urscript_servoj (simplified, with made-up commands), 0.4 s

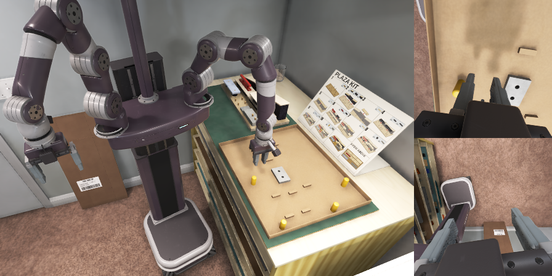R joints 44 -4 9 128 0 47 -44, 249 -370 351, 0 0 -100, 0 -100 0, 94. L joints 30 28 44 99 -4 9 142, 329 345 92, -1 1 -100, 21 98 1, 29. Torso joints 944. Base. Camera 903 -213 919, -66 34 -66, 48 88 -2
right: servoj([0.7674, -0.0621, 0.1646, 2.2263, -0.0014, 0.8120, -0.7667])
right: rq_move(0)
left: servoj([0.5187, 0.4862, 0.7751, 1.7318, -0.0678, 0.1493, 2.4741])
left: rq_move(175)
set_torso([0.944])
set_base([0.000, 0.000, 0.0000])

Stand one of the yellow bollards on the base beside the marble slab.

right: servoj([0.7680, -0.0627, 0.1645, 2.2268, -0.0001, 0.8131, -0.7681])
left: servoj([0.3118, 0.5459, 0.7420, 1.6581, -0.0056, 0.1938, 2.6193])
